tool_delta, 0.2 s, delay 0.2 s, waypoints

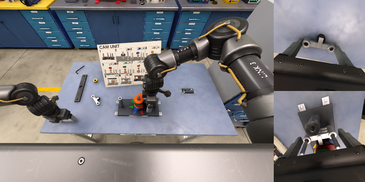R 74 583 293, 0 100 0, -2 0 -100, 106. L -438 653 206, 0 100 0, 100 0 0, 93. Base. Head 0 57. Camera 1524, 0 84 54, 100 0 0

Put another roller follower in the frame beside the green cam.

R506498483500500499500 L501507478500500500488 B500500500
